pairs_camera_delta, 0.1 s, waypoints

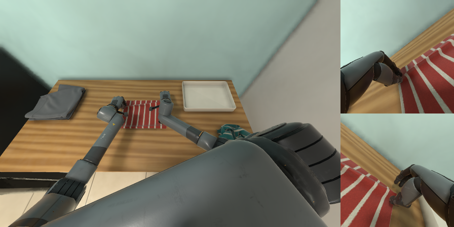R -48 -96 828, -2 21 98, -5 -98 21, 39, tips 17 19 123, 26 74 125, 6 75 124, -15 74 121. L -325 -57 803, -2 21 98, 5 98 -21, 0, tips 16 -37 125, 24 -51 125, 6 -50 126, -13 -48 121. Base. Head -22 58. Camera 1487, 0 -53 -85

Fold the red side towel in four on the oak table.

R: position x=+0 y=+1 z=+0 grip=+1 thumb thumb_x=+0 thumb_y=-1 thumb_z=+0 index index_x=+0 index_y=+0 index_z=+0 middle middle_x=+0 middle_y=+0 middle_z=+0 ring ring_x=+0 ring_y=+0 ring_z=+0 | L: position x=+0 y=+1 z=-4 thumb thumb_x=+7 thumb_y=-43 thumb_z=-25 index index_x=-2 index_y=+27 index_z=-14 middle middle_x=+0 middle_y=+14 middle_z=-8 ring ring_x=+0 ring_y=+0 ring_z=+0 | base forward=+0 left=+0 turn_left=+0.0 | head pan=+0.1 tilt=+0.0
